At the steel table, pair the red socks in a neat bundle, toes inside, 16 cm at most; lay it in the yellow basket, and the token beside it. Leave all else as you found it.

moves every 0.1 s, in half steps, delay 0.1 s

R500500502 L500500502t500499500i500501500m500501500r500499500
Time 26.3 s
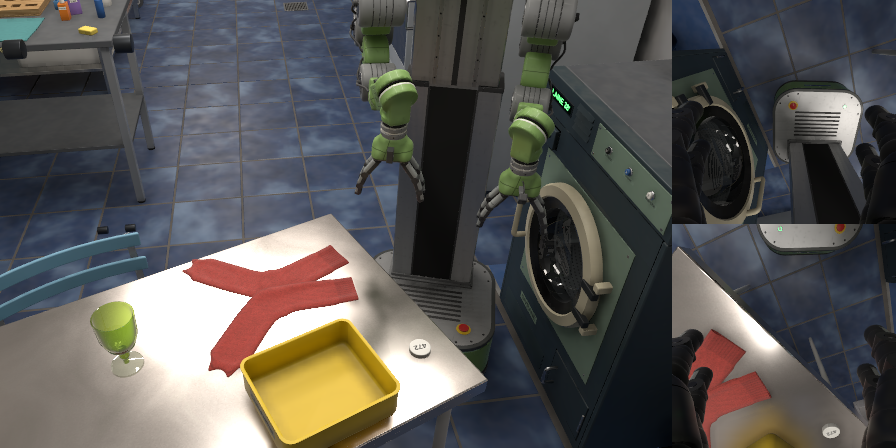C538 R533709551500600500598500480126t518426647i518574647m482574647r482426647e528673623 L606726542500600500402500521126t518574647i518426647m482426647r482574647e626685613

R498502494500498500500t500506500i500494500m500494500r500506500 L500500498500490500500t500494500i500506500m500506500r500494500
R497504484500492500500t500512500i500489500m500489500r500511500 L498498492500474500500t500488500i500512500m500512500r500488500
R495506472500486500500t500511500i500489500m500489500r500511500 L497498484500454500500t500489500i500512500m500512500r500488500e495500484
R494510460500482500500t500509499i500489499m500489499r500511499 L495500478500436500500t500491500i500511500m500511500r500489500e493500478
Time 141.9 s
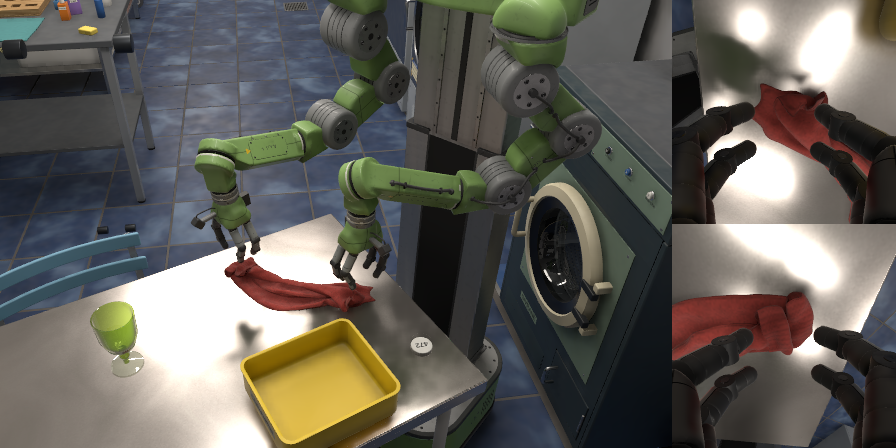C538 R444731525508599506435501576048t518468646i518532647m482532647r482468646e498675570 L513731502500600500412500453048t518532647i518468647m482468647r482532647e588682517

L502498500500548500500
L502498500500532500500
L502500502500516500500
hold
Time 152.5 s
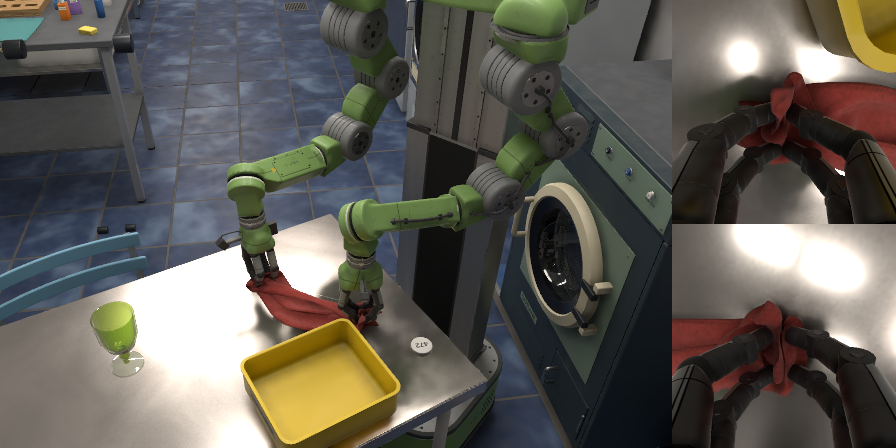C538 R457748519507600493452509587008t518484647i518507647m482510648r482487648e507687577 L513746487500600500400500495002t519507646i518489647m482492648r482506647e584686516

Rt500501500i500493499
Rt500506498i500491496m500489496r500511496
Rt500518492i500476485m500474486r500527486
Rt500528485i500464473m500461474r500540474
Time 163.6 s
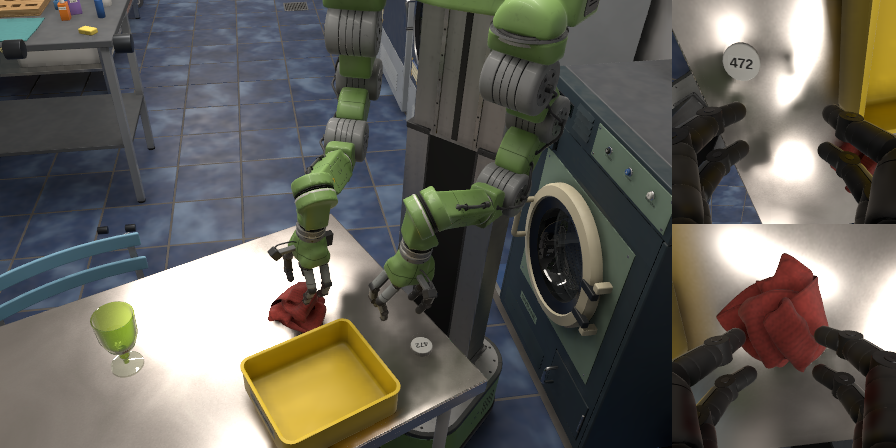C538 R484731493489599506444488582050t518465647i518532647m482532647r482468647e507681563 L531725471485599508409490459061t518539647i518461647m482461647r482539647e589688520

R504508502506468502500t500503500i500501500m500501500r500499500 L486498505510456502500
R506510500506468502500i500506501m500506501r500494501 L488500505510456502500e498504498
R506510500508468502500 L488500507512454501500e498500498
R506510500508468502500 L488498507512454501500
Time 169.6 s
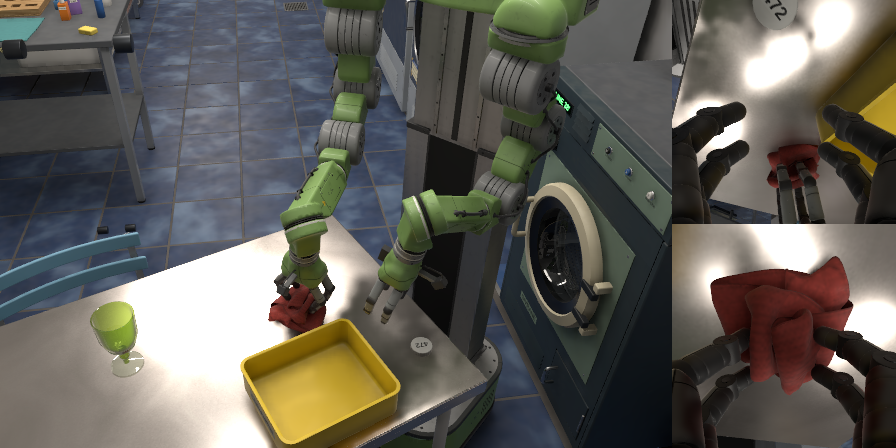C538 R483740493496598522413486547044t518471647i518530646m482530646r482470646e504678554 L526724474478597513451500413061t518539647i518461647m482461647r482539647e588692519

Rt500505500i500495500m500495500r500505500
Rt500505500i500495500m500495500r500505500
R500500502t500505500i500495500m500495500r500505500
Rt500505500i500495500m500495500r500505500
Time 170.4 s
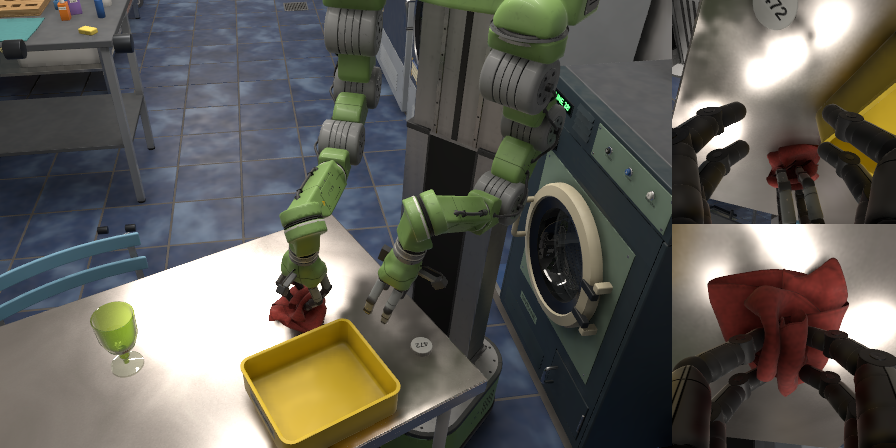C538 R482740493496598522413486547021t518483647i518520647m482519646r482481646e504678554 L526724474478597513451500413061t518539647i518461647m482461647r482539647e588692519

R500500502t500505500i500495500m500495500r500505500
Rt500505500i500495500m500495500r500505500
R500498504t500505500i500495500m500495500r500505500
Rt500506500i500495500m500495500r500505500
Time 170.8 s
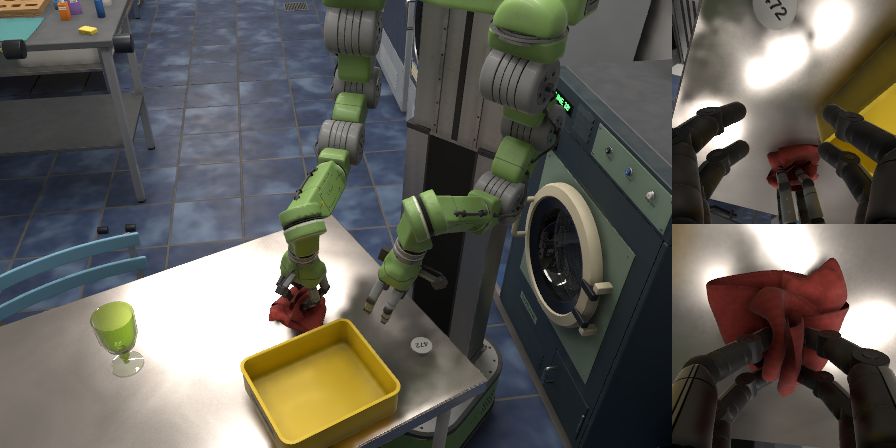C538 R482740493496598522413486547011t518488647i518515647m482514647r482487647e504678554 L526724473478597513451500413061t518539647i518461647m482461647r482539647e588692519

Rt500506500i500494500m500495500r500505500
R500500502t500506500i500494500m500495500r500505500
Rt500507499i500493499m500494500r500505500
R498496502t500508499i500491499m500494500r500506500
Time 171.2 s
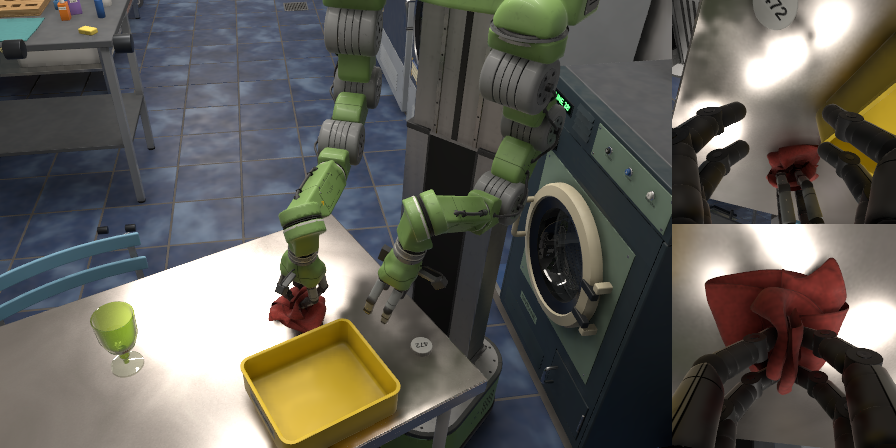C538 R482740494496598522413486547006t518492648i518514648m482510648r482490647e504678554 L526724473478597513451500413061t518539647i518461647m482461647r482539647e588692519

R494478506494504502500t500503498i500496498m500493499r500507499
R485460513488508501500m500491499r500508499
R473452523484512501500t500505498i500493498m500495498r500505498
R465454530482518501500t500517492i500477490m500479489r500520489
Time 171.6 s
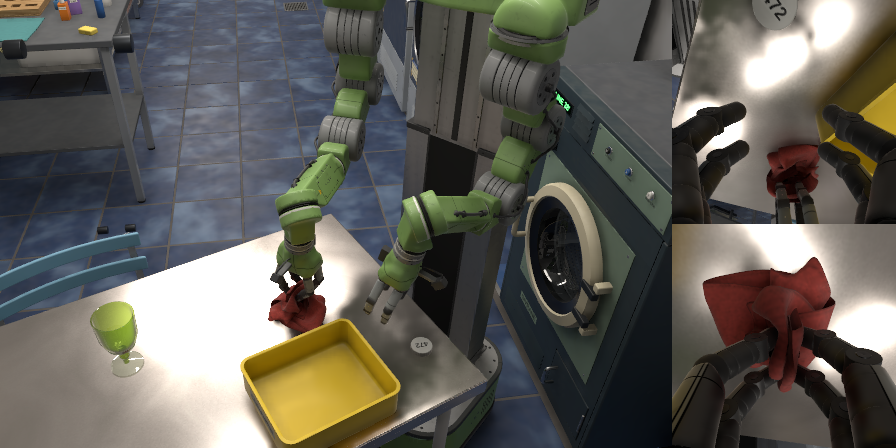C538 R479733496497599514416490553006t518492648i518514648m482509649r482491649e504677560 L526724473478597513451500413061t518539647i518461647m482461647r482539647e588692519

R463466530484518501500t500528485i500463479m500465477r500535477
R469480527488516501500t500534477i500454467m500456466r500544466
R481492515i500455468r500544467
R496498506500504500500
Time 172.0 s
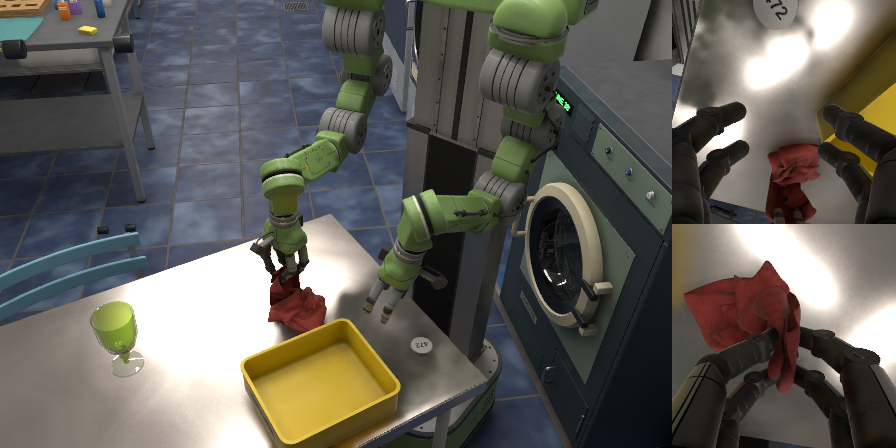C538 R472728501497600505422495563003t518493648i518512648m482508648r482491648e505678567 L526724474478597513451500413061t518539647i518461647m482461647r482539647e588692518

Rt501533478i500455469m500457467
hold
hold
hold
R485504515494510494500 L482498507500500502500t500497500i500504500m500504500r500496500
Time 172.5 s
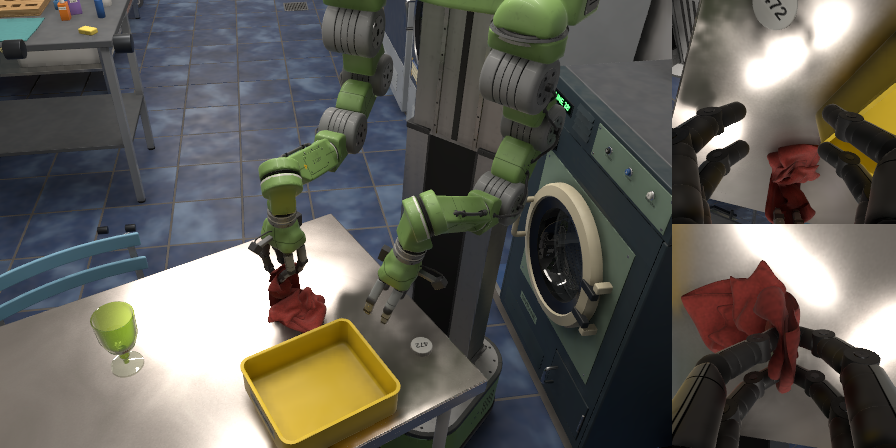C538 R472728501497600506423494563003t518493648i518512648m482508648r482491648e505678567 L526724474478597513451500413061t518539647i518461647m482461647r482539647e588692519

R469512531487518487500 L457500510t500488498i500517497m500516497r500483497
R458522540485526481500 L431500515500500502500t500497500i500505500m500505500r500495500
R458528542487528479500 L413500520502500504500t500501500i500498500m500498500r500502500
R464528536489526483500 L405502524
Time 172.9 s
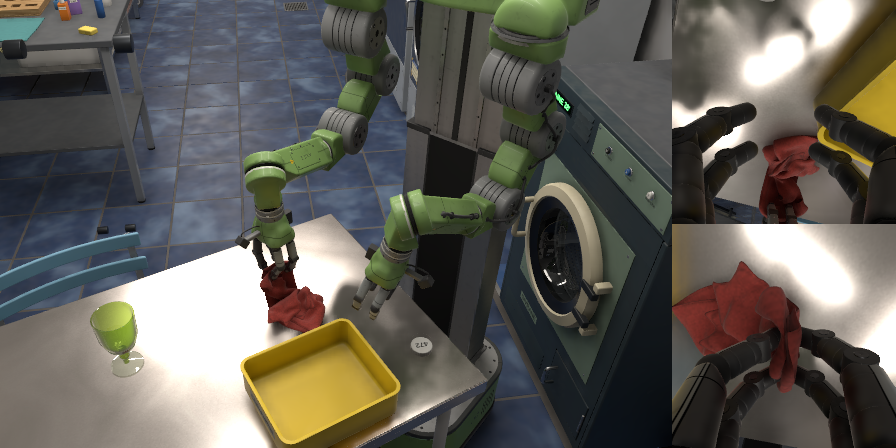C538 R465732507509600496434508574003t518493648i518512648m482508648r482491648e504681572 L514725476477596513451500413046t518532646i518470646m482470646r482530646e582694513

R475528527495522488500 L403506524502500504500
R485526519496518490500 L405512524502500506500t500501500
R489526516498514490500 L411514522502500506500
R493522512498510492500m500457468 L423516518502500504500
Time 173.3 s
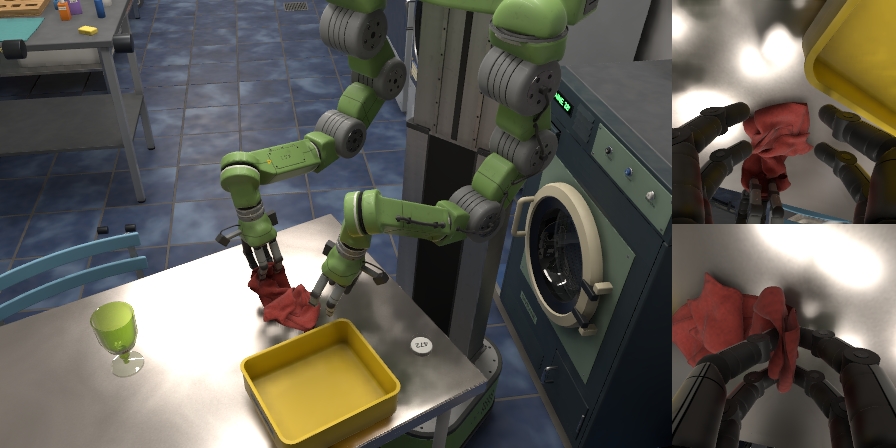C538 R460738512518598490447518583003t518493648i518512647m482508648r482491648e503684573 L493727481475596515451500413055t518536646i518464646m482464646r482536646e569696507

R494518510498508494500 L435518517504500502500
R496516508498506494500 L445522517506500500500
R498514506496504496500 L449526518506500498500
R500512504496502496500 L457524514506500498500
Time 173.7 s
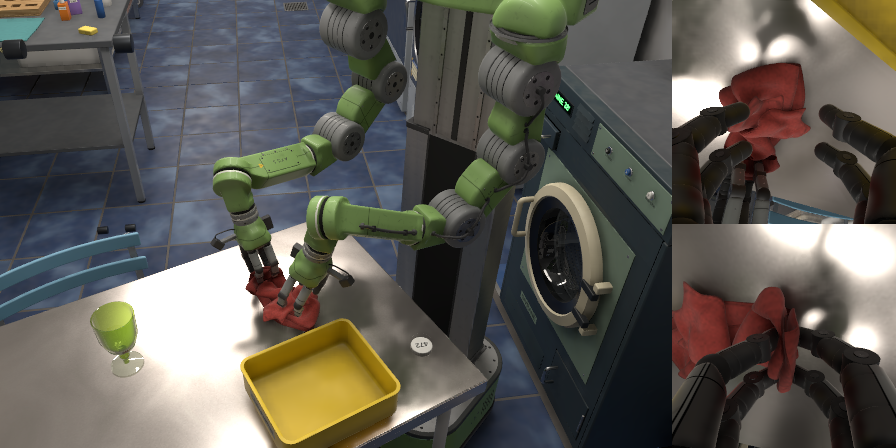C538 R459742514522597487453522585003t518493648i518512647m482508648r482491648e502686573 L479732485475595518451504413055t518536646i518464646m482464646r482536646e560695504

R500508502 L469520513504500498500
R500504500 L486512507
hold
hold
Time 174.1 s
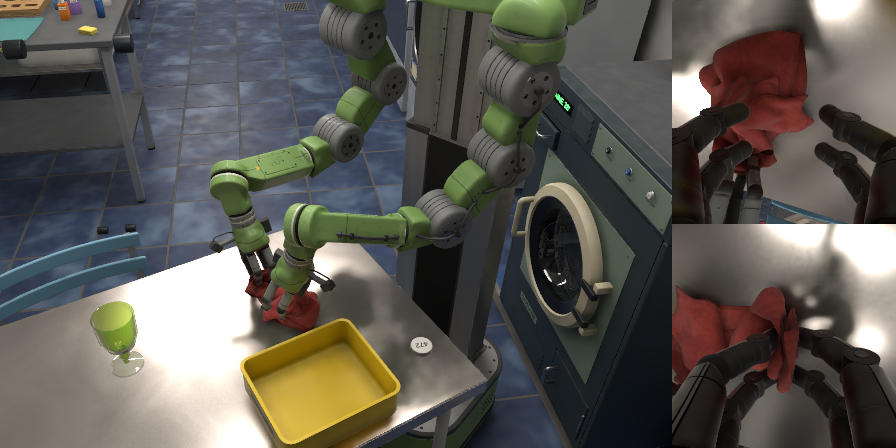C538 R458744514524596486453524585002t518493648i518512647m482508648r482491648e502686573 L473736487477595520451507413055t518536646i518464646m482464646r482536646e556694504

hold
hold
hold
R502500500 L502498498
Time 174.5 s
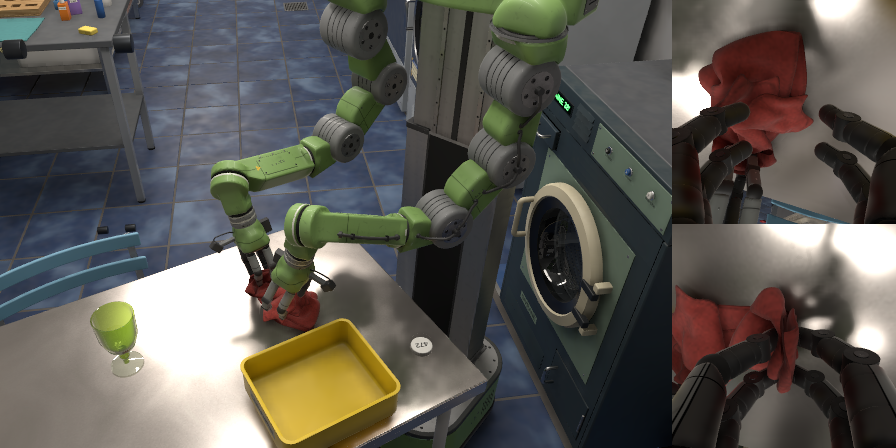C538 R459744514524596486453524585002t518493648i518512647m482508648r482491648e502686573 L473735487476595520451506413055t518536646i518464646m482464646r482536646e556694504

hold
hold
hold
L490506500499502488500t500495500i500505500m500505500r500495500
L476514499497504476500
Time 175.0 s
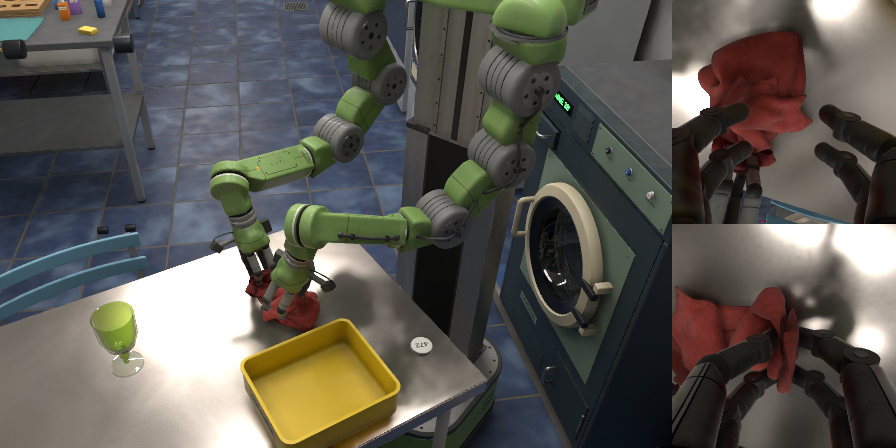C538 R459744514524596486453524585002t518493648i518512647m482508648r482491648e502686573 L473736486478595520451507413055t518536646i518464646m482464646r482536646e554693503

L472516499497502474500t500495500
R500500500500500498500 L476518499497502478500t500495500i500505500m500504500r500495500
L482518499497502484500i500505500m500504500r500495500
L488518499497500488500t500496499i500505499m500505499r500495499
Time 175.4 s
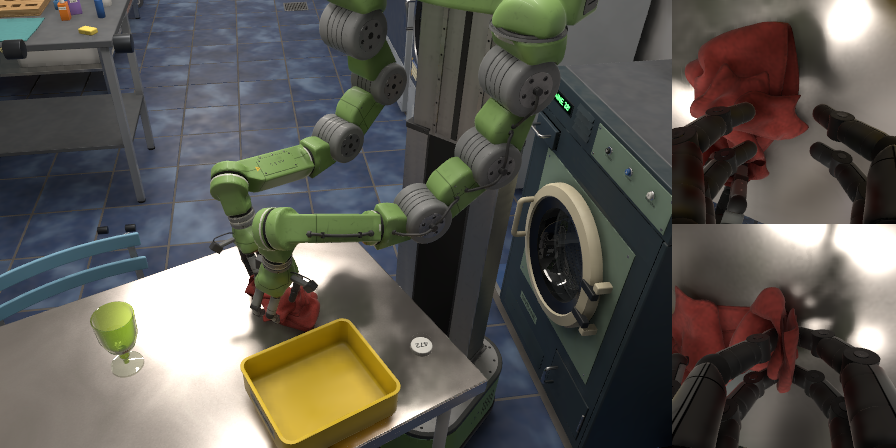C538 R458745514524596486453524585002t518493648i518512647m482508648r482491648e502686573 L467740486496598519451515414043t518529646i518470646m482470646r482530646e541686500

L496522500t500487496i500519495m500519495r500481495
R504498502 L498524500t500497500i500503500m500503500r500497500
L500522500t500498501i500502501m500502501r500498501
R502498500 L500516500t500500503i500499503m500500503r500501503
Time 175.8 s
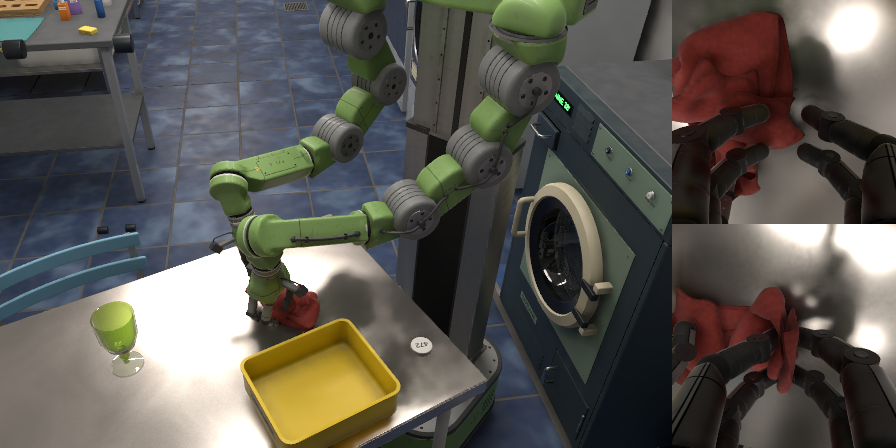C538 R459744514524596486453524585002t518493648i518512647m482508648r482491648e502686573 L466745486500598518451516414025t518521645i518480645m482480645r482520645e538686500

L502510500t500497501m500502501
L504502502t500496500i500504500m500504500r500496500
Lt500494500i500505500m500505500r500495500
L504498504i500505500r500495500
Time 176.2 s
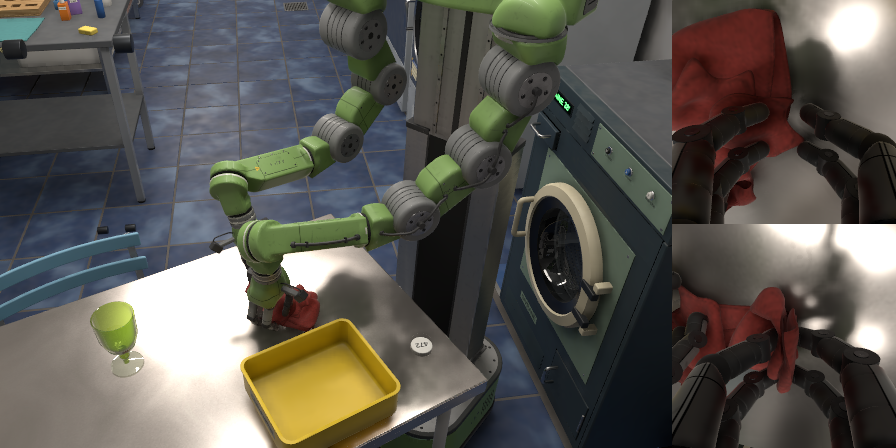C538 R459744514524596486453524585002t518493648i518512647m482508648r482491648e502686573 L466747486500598518451516414022t518519647i518481647m482481646r482519647e539686500

L504498504t500495500i500505500m500504500r500495500
L506498504t500495500i500505500m500505500r500495500
L506498506t500495500i500505500m500505500r500495500
L506498506t500495500i500505500r500495500
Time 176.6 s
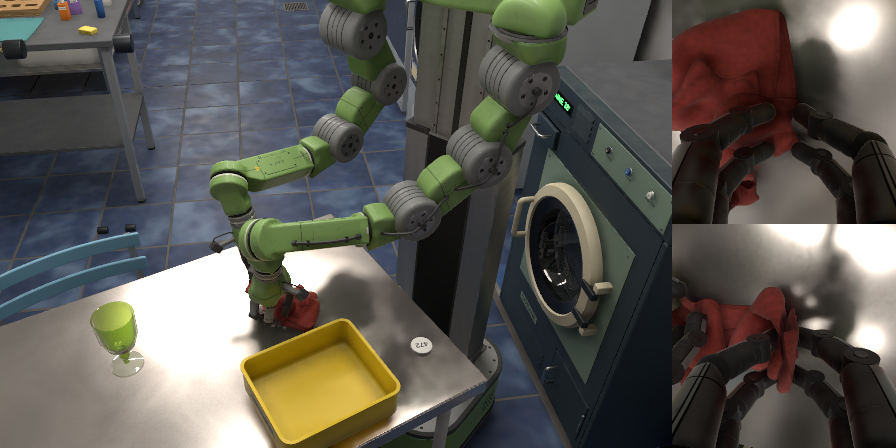C538 R459744514524596486453524585002t518493648i518512647m482508648r482491648e502686573 L466747487500598518451516414010t518512647i518486647m482486646r482513647e540687501

L506498506t500495500i500505500m500505500r500495500
L506498508t500495500i500505500m500505500r500495500
L508498508t500495500i500505500m500505500r500495500
L506498506t500494500i500506500m500505500r500494500
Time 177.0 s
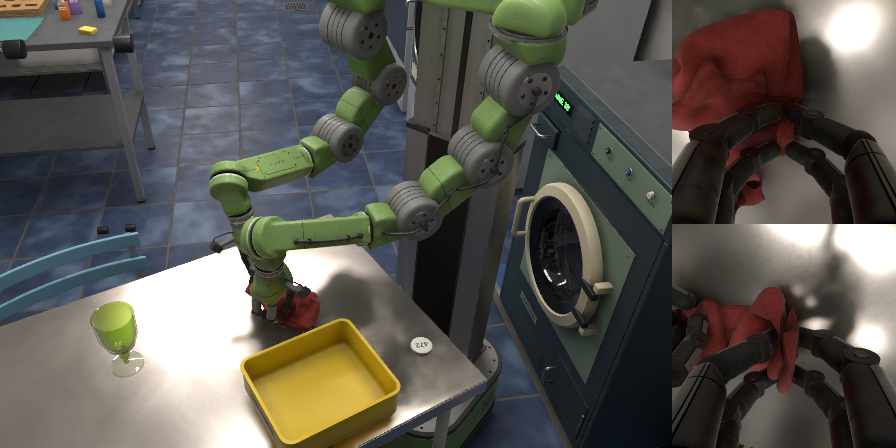C538 R459744514524596486453524585002t518493648i518512647m482508648r482491648e502686573 L467747488500598518451515414000t518507647i518492647m482491647r482508647e541688502

L504498504t500494500i500506500m500506500r500493500
L504496504t500495499i500507499m500507499r500492499
L508482506498500506500m500509499
L514468511495500512500t500488494i500517492m500517492r500482491
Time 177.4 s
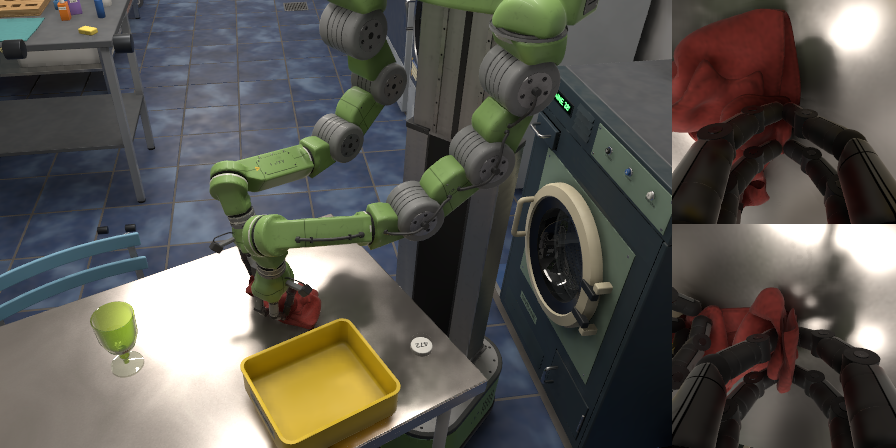C538 R459744514524596486453524585002t518493648i518512647m482508648r482491648e502686573 L467746489499598518451515414000t518504648i518493649m482491649r482507649e543688502

L523464519497500516500t500477486i500533480m500532480r500466479
L533466526497498518500t500468478i500544466m500544466r500454464
L537480530497498518500t500468478i500545465m500545465r500454464
L535494530497500514500
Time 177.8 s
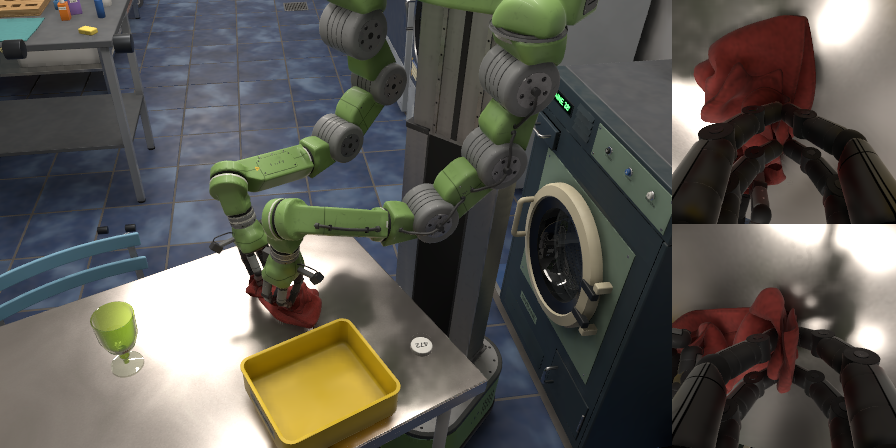C538 R459744514525596486453524585002t518493648i518512647m482508648r482491648e502686573 L472739494486598514451506413000t518502647i518493648m482492649r482507649e555694507

L529504525496500510500
L523510521496498508500
L513508513
L506502504
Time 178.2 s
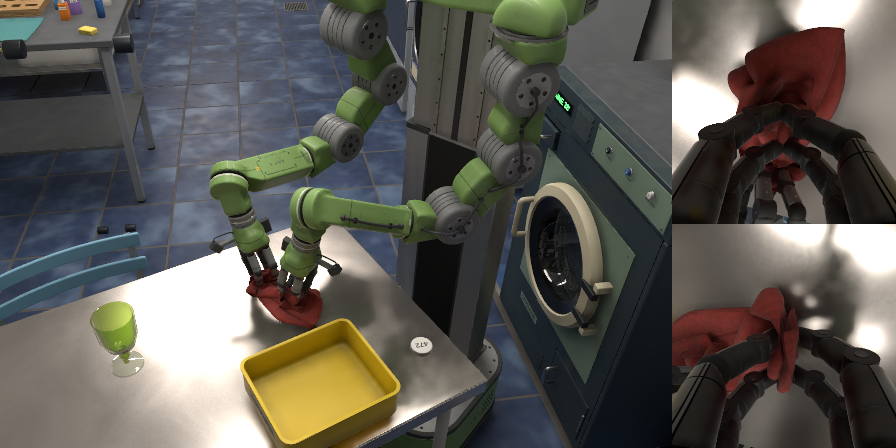C538 R459744514524596486453524585002t518493648i518512647m482508648r482491648e502686573 L478740499479597511451500413000t518502647i518493648m482492649r482507649e563698511

hold
L502500500
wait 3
Li500544466m500544466
Lt500477484i500537474m500537474r500462473
Lt500496495i500514490m500515490r500485489
Lt500513499i500493497m500493497r500507496
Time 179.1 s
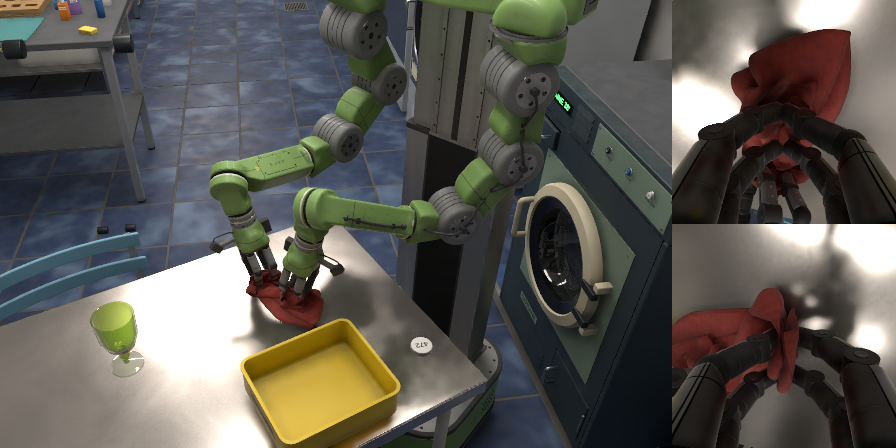C538 R459744514524596486453524585002t518493648i518512647m482508648r482491648e502686573 L478740499479597511451500413000t518503647i518494648m482492648r482507649e563697510

Lt500516500i500487499m500489498r500512498
Lt500513501m500487500r500513499
Lm500491501r500510501
Lm500497500r500503500
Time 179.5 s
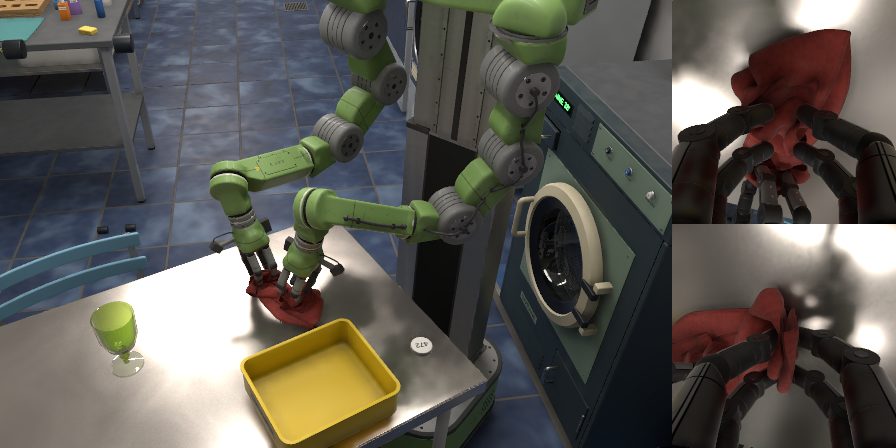C538 R459744514524596486453524585002t518493648i518512647m482508648r482491648e502686573 L478740499479597511451500413020t518519647i518482646m482481646r482519646e563697511

Lt500501500
L502498500
Lt500501500i500499500m500499501r500500501
L502496500
Lt500502500i500498500m500498500r500502500
L504496500t500506500i500494500m500495500r500505500
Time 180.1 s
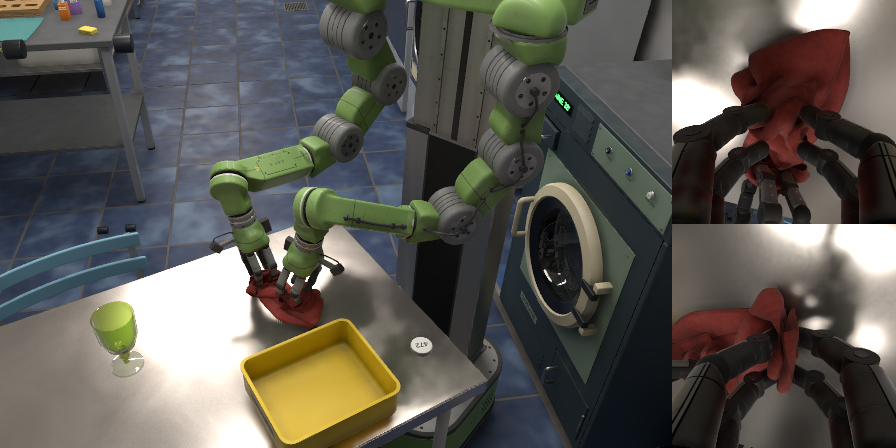C538 R459744514524596486453524585002t518493648i518512647m482508648r482491648e502686573 L478739499479597511451500413024t518520647i518480647m482480647r482520647e563697510

L504496500t500501500i500498500m500499500r500501500
L506484498t500504500i500495500m500495500r500505500
L508468496t500501500i500498500m500498500r500502500
L518456493500502500500t500507500i500493500m500493500r500507500
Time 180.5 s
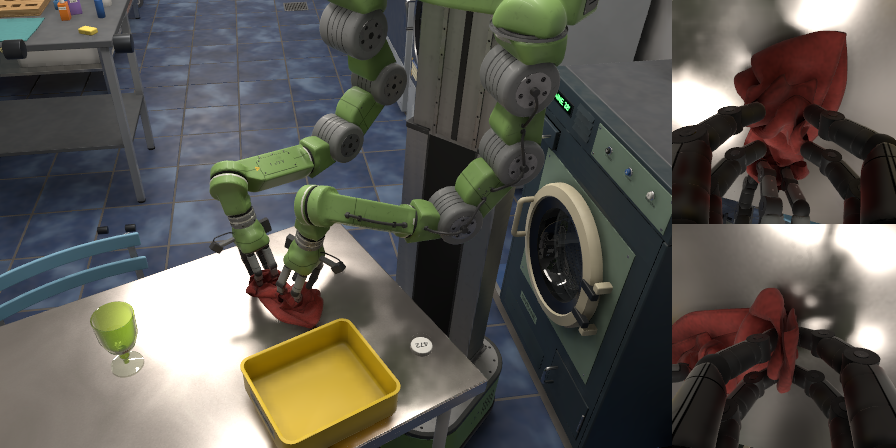C538 R459744514524596486453524585002t518493648i518512647m482508648r482491648e502686573 L479736498479597511451500413033t518524647i518476647m482475647r482524647e564697510

L529450485500504500500t500509500i500491500m500492500r500509500
L549456472496510500500
L570466461494518498500t500501500i500499500m500499500r500501500
L582478458492526496500t500503500i500496500m500496500r500504500
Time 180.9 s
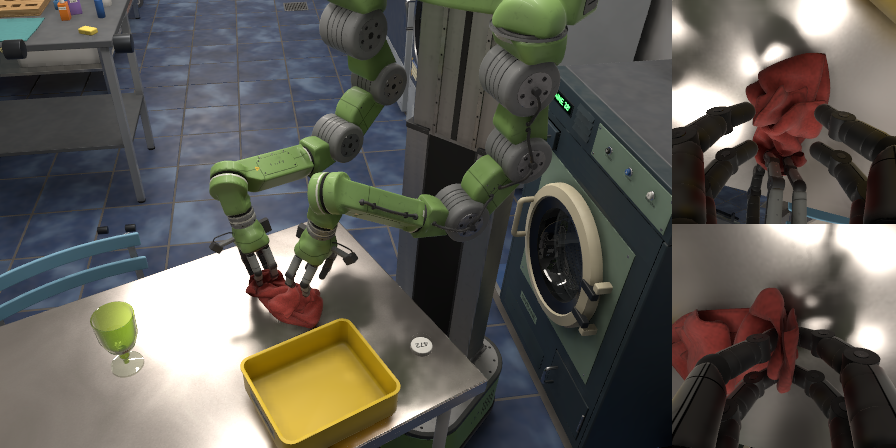C538 R459744514525596486453524585002t518493648i518512647m482508648r482491648e502686573 L489727493480597511445498417048t518532647i518468647m482468647r482532647e569695510

L586486456492530498500t500507500i500493500m500492500r500507500
L582492456492534498500t500507500m500492500
L576496459490536498500
L560498469492530498500
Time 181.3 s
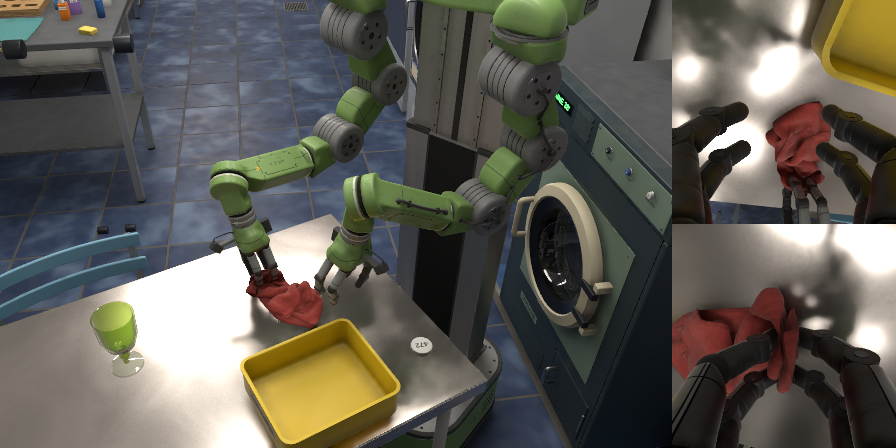C538 R459744514524596486453524585002t518493648i518512647m482508648r482491648e502686573 L507724483483598509426494433060t518538647i518462647m482462647r482538647e579692513

L541500480494522498500
L523500489496512498500
hold
L504500502500502500500
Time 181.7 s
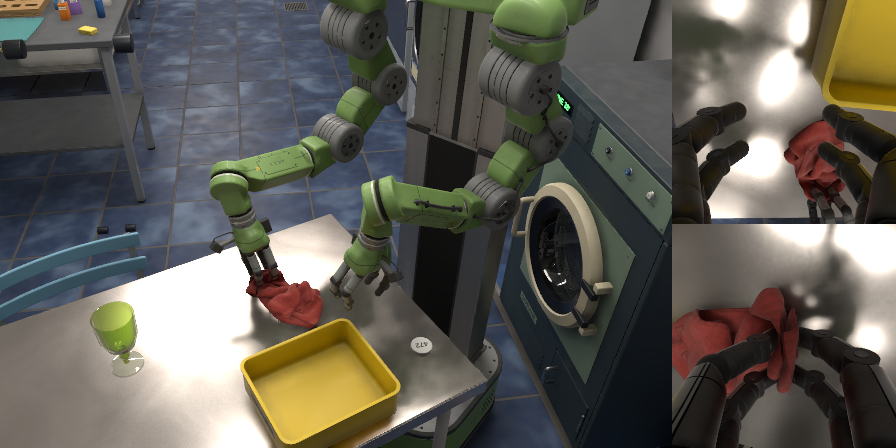C538 R459744514524596486453524585002t518493648i518512647m482508648r482491648e502686573 L512724480485599508420493441061t518539647i518461647m482461647r482539647e582691514

L502500502
hold
L500500502500498500500t500498500i500502500m500502500r500498500
L484500503504490498500t500493500i500507500m500507500r500493500
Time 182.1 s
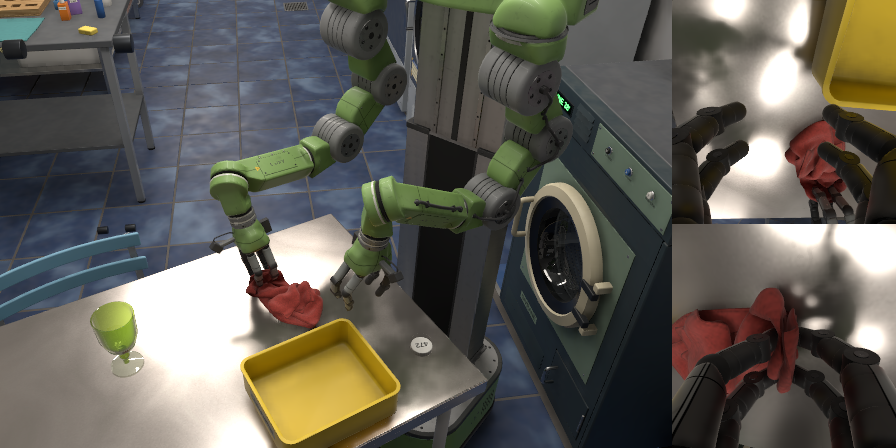C538 R459744514524596486453524585002t518493648i518512647m482508648r482491648e502686573 L512724480485598508419492441061t518538647i518461647m482461647r482539647e582691514

L462502506508482498500t500495500i500504500m500504500r500496500
L433508511512472499500t500489498i500516497m500516497r500484497
L413512516516466497500t500497500i500503500m500503500r500497500
L403516520514466493500t500495500i500505500m500505500r500495500
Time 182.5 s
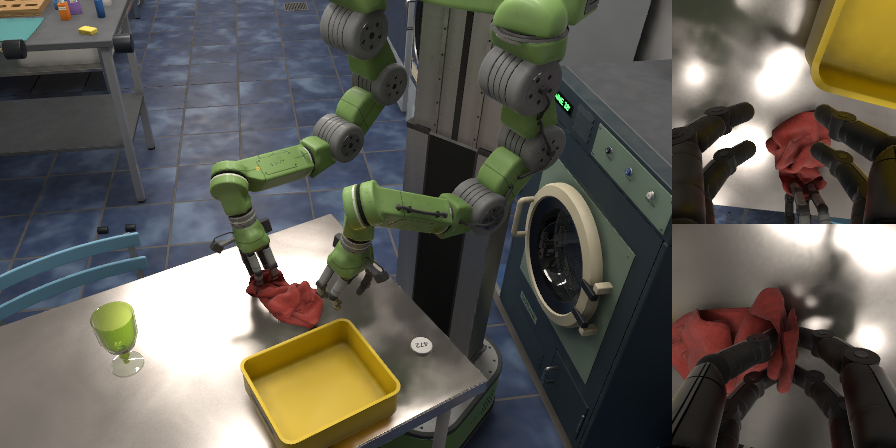C538 R459744514524596486453524585002t518493648i518512647m482508648r482491648e502686573 L499726483485598514432501426040t518529646i518473645m482473646r482527645e571692508

L399520521508470490500t500497501i500502501m500502501r500498501
L401526523506476490500t500494498i500509498m500509498r500491498
L405532526506480490500t500499500i500501500m500501500r500499500
L421540524505488486500t500495499i500507499m500507499r500493499
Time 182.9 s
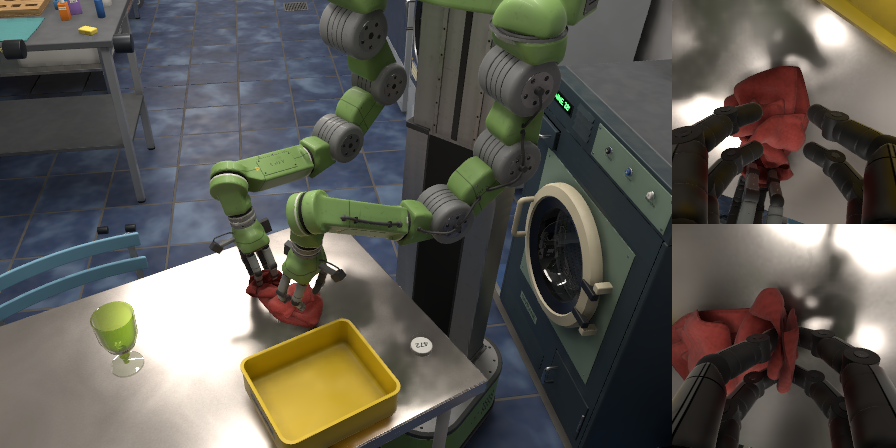C538 R459744514524596486453524585002t518493648i518512647m482508648r482491648e502686573 L477733487491598518448511415032t518525645i518477645m482477645r482523645e552690503

L443544519503496484500t500486496i500518494m500518494r500482494
L465546512501500488500t500500501i500501500m500501500r500499500
L486544507498500494500t500503502i500497502m500497502r500503502
L498534504t500501503i500497504m500497504r500503504
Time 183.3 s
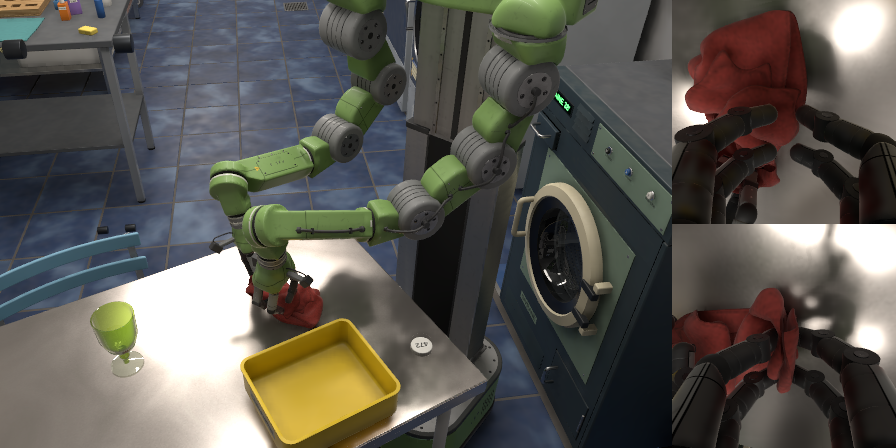C538 R459744514524596486453524585002t518493648i518512647m482508648r482491648e502686573 L468743490502598519451518415023t518521646i518482645m482482645r482518645e541687502

L502522502i500501502m500501502r500499502
L504512502t500495500i500504500m500504500r500496500
Lt500494500i500505500m500505500r500495500
L504500502t500494500i500505500m500505500r500495500
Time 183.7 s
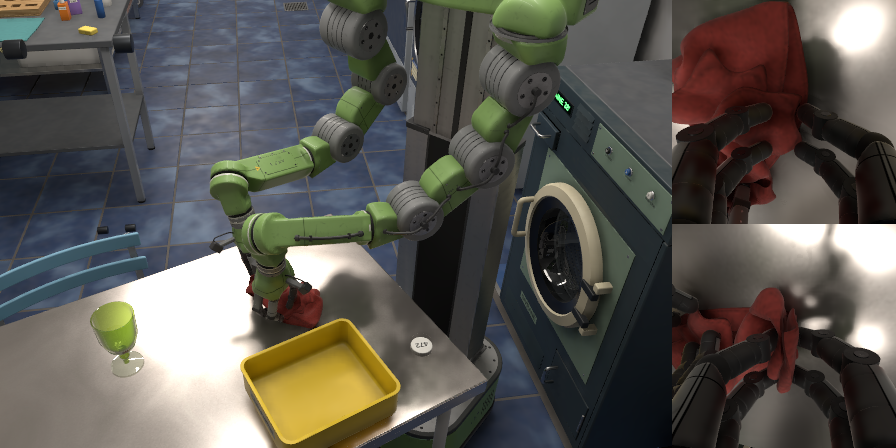C538 R459744514524596486453524585002t518493648i518512647m482508648r482491648e502686573 L468746491501598519451517414017t518516647i518484647m482484647r482516647e541688502

L504498504t500495500i500505500m500505500r500495500
L506498506t500494500i500505500m500505500r500495500
L506498506t500494500i500505500m500505500r500495500
L506496506t500494500i500505500m500505500r500495500
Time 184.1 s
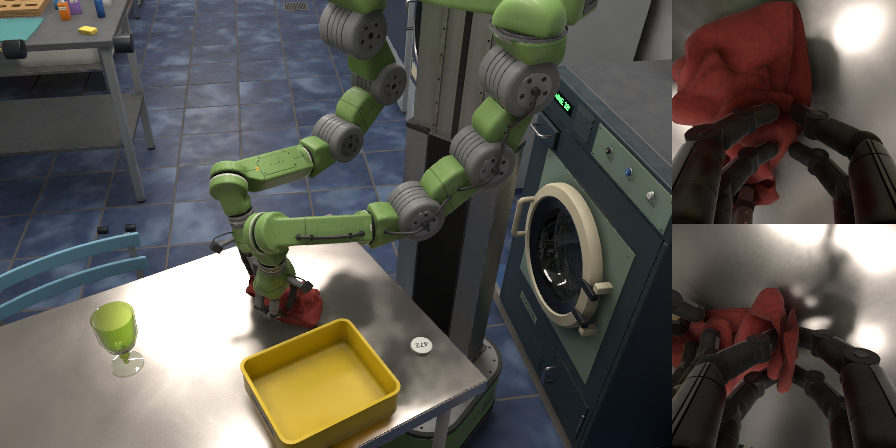C538 R459744514524596486453524585002t518493648i518512647m482508648r482491648e502686573 L469746492501598519451517414004t518509647i518489647m482489647r482511647e542689503

L506496506t500494500i500505500m500505500r500495500
L506498508t500494500i500505500m500506500r500494500
L506498508t500494500i500506500m500506500r500494500
L506498504t500495499i500507499m500507499r500492499
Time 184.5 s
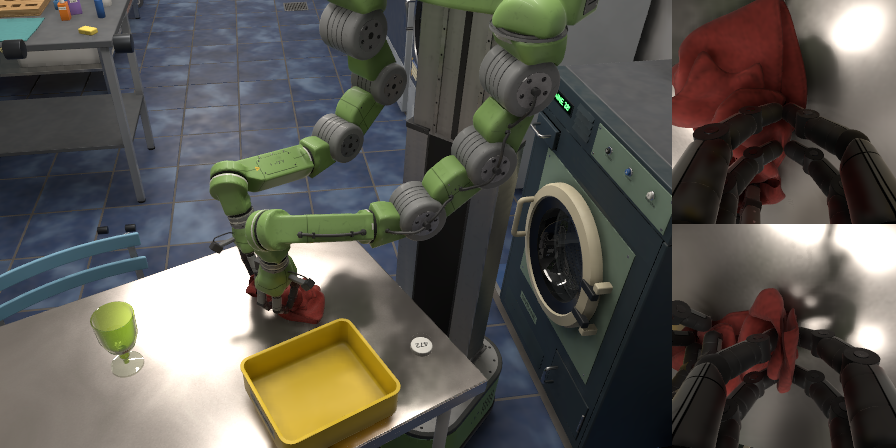C538 R459744514524596486453524585002t518493648i518512647m482508648r482491648e502686573 L469746494501598519451517414000t518504648i518492648m482492648r482508648e543689504

L504496502t500497498i500506498m500506498r500494498
L510484502498488504500t500487493i500518491m500519490r500481490
L520470505496474510500t500476486i500533479m500534478r500466478
L534470508493456512500t500468478i500544466m500545465r500455465
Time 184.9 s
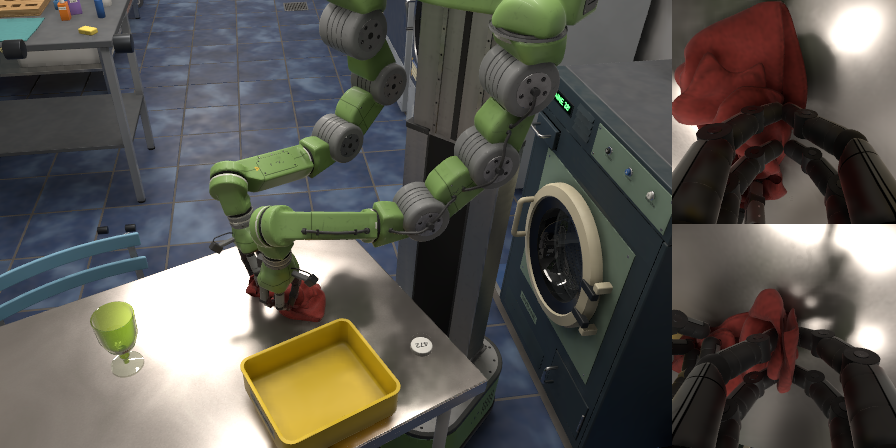C538 R458744514525596486453524585002t518493648i518512647m482508648r482491648e502686573 L471742494496598517459514410000t518503647i518493648m482492648r482508649e547691505

L542478510494444508500
L542494508498440504500
L536508506500442502500m500544466
L524512503500458500500t500477484i500536475m500537474r500463474
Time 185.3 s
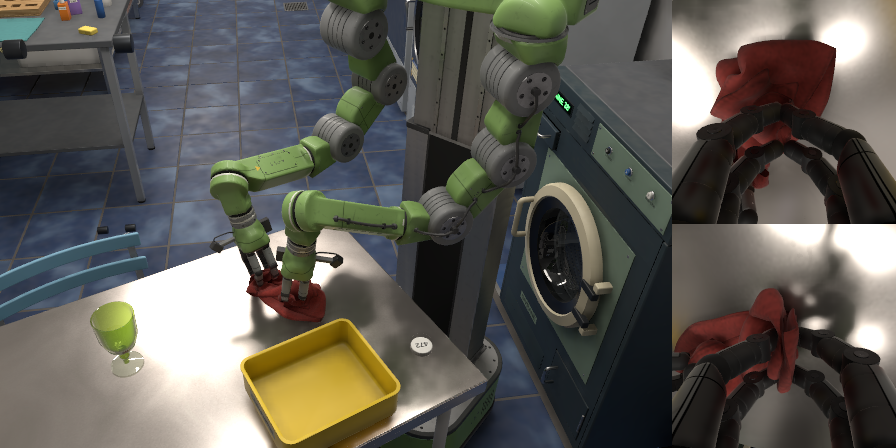C538 R459744514524596486453524585002t518493648i518512647m482508648r482491648e502686573 L479741495485598510501510400000t518502647i518493648m482493648r482507648e561697509

L512506503500478498500t500488493i500523488m500523488r500477488
L506504500t500505499i500502497m500502497r500498497
L504502500500498500500t500513500i500492499m500492498r500508498
Lt500514500i500489499m500488498r500512498
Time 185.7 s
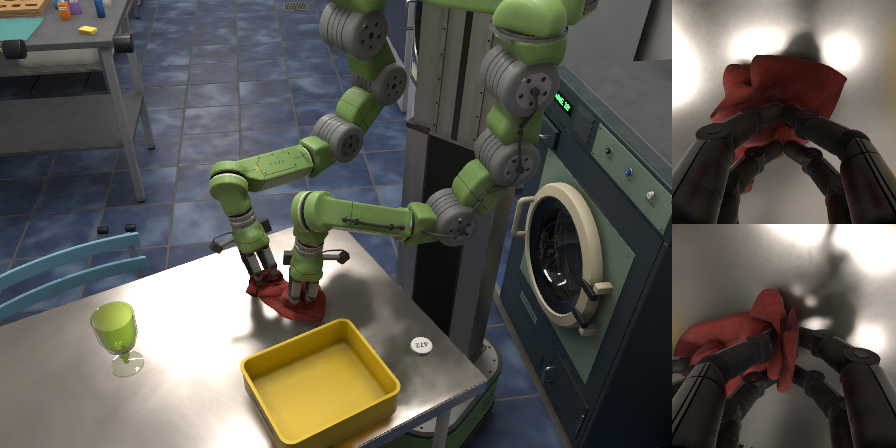C538 R459744514524596486453524585002t518493648i518512647m482508648r482491648e502686573 L481742496485599508511510401000t518507646i518492646m482492647r482508647e562698510

L502498500m500486498r500514498
Lm500493500r500507500
Lm500499501r500501501
Lm500501501r500499501
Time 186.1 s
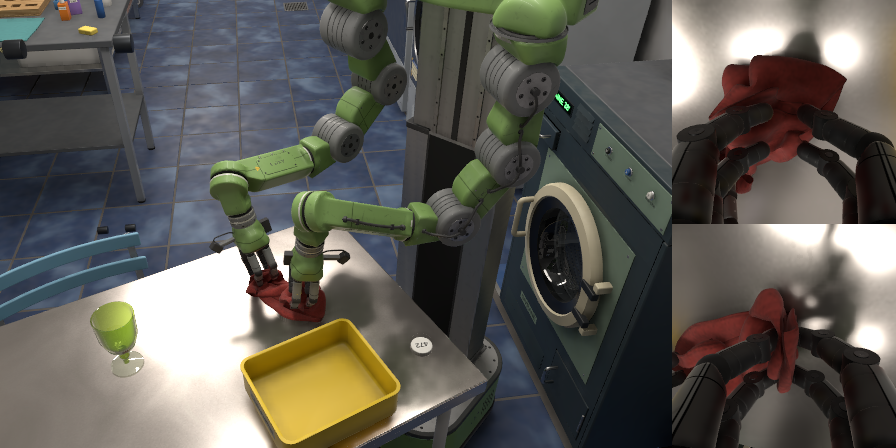C538 R459744514524596486453524585002t518493648i518512647m482508648r482491648e502686573 L481742496485598508511510401019t518518647i518482647m482481646r482519647e562698510

Lt500501500i500498500
L502496500
Lt500502500m500499500r500501500
L502488500t500506500i500494500m500494500r500506500
L504478500t500501500i500499500m500499500r500501500
